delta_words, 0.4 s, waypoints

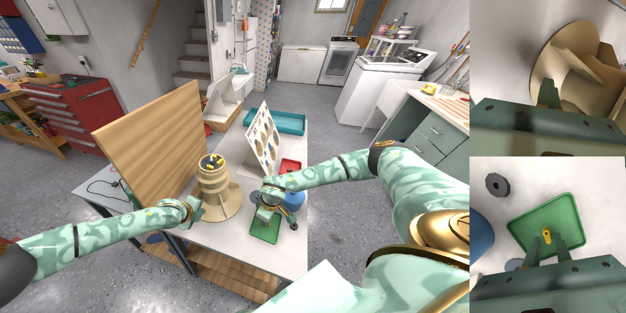R 123 606 310, 0 100 0, -57 0 -82, 27. L -138 604 348, 29 81 51, 40 -59 70, 0. Base. Head -26 41. Camera 1454, 0 65 76, 100 0 0

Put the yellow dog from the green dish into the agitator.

R left 1 down 1 close 27 L right 1 down 2 near 1 tipaway 0 open 1 B500500501
